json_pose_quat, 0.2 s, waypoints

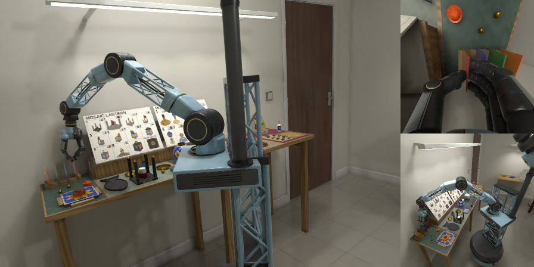R 837 -343 139, 10 7 -99, 79 60 13, 0, tips 0 -12 176, 30 10 178, 0 9 178, -30 9 178. Base. Camera 20 1085 502, 5 -98 -20, -100 -4 -9
{"arm": {"position": [0.837, -0.343, 0.139], "rotation": [0.031, 0.445, 0.893, 0.055], "gripper": 0.000, "thumb": [0.000, -0.012, 0.176], "index": [0.030, 0.010, 0.178], "middle": [0.000, 0.009, 0.178], "ring": [-0.030, 0.009, 0.178]}, "base": [0.000, 0.000, 0.000]}

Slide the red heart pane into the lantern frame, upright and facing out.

{"arm": {"position": [0.836, -0.342, 0.172], "rotation": [0.030, 0.446, 0.893, 0.056], "thumb": [0.000, 0.011, 0.163], "index": [0.030, -0.002, 0.172], "middle": [0.000, -0.003, 0.172], "ring": [-0.030, -0.004, 0.172]}}
